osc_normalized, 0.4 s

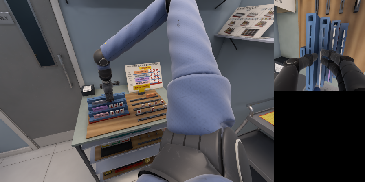R 695 -462 1014, 25 -17 -95, -79 53 -31, 9, tips 0 -17 176, 15 15 178, -15 15 178. Base. Head -51 33. Camera 110 -76 1515, 52 -65 -55, -78 -62 0

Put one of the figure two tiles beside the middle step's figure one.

[0.006, -0.007, 0.043, -0.017, -0.033, 0.004, 0.85, 0.000, -0.007, -0.001, 0.000, 0.000, 0.000, 0.000, 0.000, 0.000, 0.000, 0.000, 0.000, 0.000, 0.000]
